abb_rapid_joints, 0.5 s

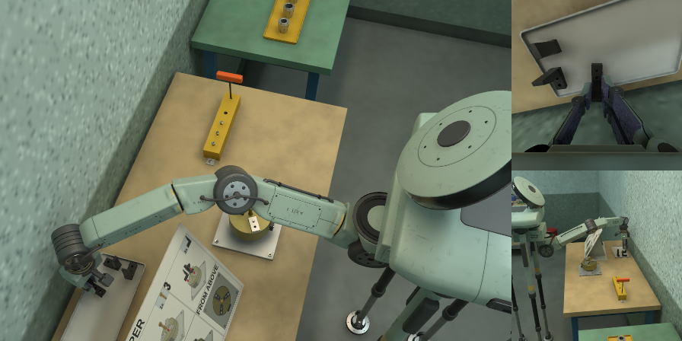R joints -4 116 -129 50 -49 78 -126, 869 258 55, 10 -2 -99, 22 98 0, 15. Torso joints 619. Base. Camera 349 616 1351, 14 -52 -84, -96 -29 1
MoveAbsJ [-3.7,116.3,-129.1,49.9,-49.4,78.2,-126.0], vmax, fine, tool0;
g_MoveTo 15.4;
Set_torso [618.8];
Set_base [0.0,0.0,0.0];

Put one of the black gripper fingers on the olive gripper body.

MoveAbsJ [-1.2,115.9,-117.5,46.3,-57.1,87.2,-125.2], vmax, fine, tool0;
g_MoveTo 7.7;
Set_torso [620.4];
Set_base [-0.2,-0.1,0.0];
